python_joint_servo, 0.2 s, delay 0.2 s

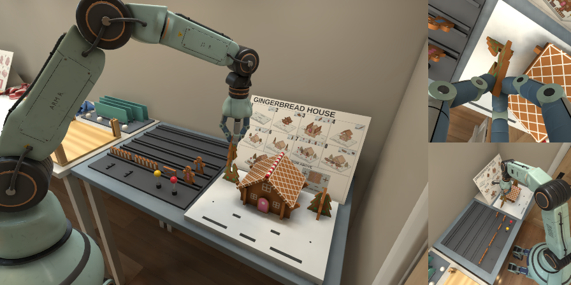R joints 41 25 80 8 69 53, 407 -347 194, 0 3 -100, -13 -99 -3, 4, tips 0 -14 146, 7 5 144, -7 5 144. Torso joints 226. Base. Camera -267 -554 573, 81 33 -49, 39 -92 1
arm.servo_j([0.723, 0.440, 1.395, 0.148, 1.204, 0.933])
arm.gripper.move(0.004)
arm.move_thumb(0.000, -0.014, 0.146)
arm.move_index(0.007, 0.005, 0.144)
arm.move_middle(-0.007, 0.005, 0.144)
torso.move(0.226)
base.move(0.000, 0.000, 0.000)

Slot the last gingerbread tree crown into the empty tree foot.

arm.servo_j([0.725, 0.439, 1.419, 0.158, 1.171, 0.922])
arm.gripper.move(0.000)
arm.move_thumb(0.000, 0.005, 0.135)
arm.move_index(0.003, -0.008, 0.139)
arm.move_middle(-0.002, -0.009, 0.138)
